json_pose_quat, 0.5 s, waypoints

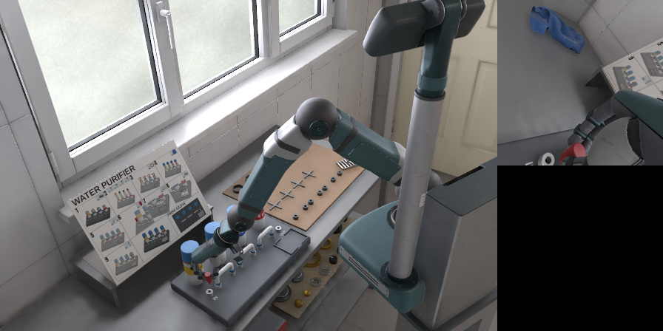R 350 493 110, 0 -1 -100, 52 85 -1, 13, tips 15 32 125, 21 60 125, 4 60 125. Base. Camera -571 822 1166, 72 -39 -57, -51 -86 -6
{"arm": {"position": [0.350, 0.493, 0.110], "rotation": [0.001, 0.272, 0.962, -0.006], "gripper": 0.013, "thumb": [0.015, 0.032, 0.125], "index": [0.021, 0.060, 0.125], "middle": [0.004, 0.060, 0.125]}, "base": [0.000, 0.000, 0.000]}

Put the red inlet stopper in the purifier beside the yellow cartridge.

{"arm": {"position": [0.348, 0.500, 0.092], "rotation": [0.001, 0.273, 0.962, -0.003], "gripper": 0.000, "thumb": [0.016, 0.043, 0.122], "index": [0.021, 0.054, 0.124], "middle": [0.004, 0.059, 0.124]}}
